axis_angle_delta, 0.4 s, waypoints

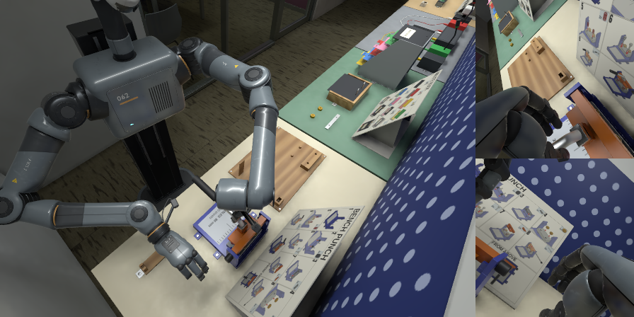R 611 -153 132, 50 8 -87, 86 13 50, 34, tips 17 21 124, 26 72 125, 6 72 124, -13 40 67. L 575 34 167, -6 -28 -96, 20 -94 26, 28, tips 17 -25 123, 26 -69 125, 6 -69 124, -13 -40 66. Base. Camera 787 -183 874, -44 40 -80, 64 77 4

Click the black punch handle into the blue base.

right position: 0.0 0.0 0.0; gripper: 3.4; thumb: 0.0 0.1 0.0; index: 0.0 0.0 0.0; middle: 0.0 0.0 0.0; ring: 0.0 0.0 0.0
left position: 1.3 -0.2 -0.7; rotation: 0.87 -0.48 -0.06 15.5; gripper: 2.8; thumb: 0.0 0.0 0.0; index: 0.0 0.0 0.0; middle: 0.0 0.0 0.0; ring: 0.0 0.0 0.0
base: 0.0 0.0 0.0
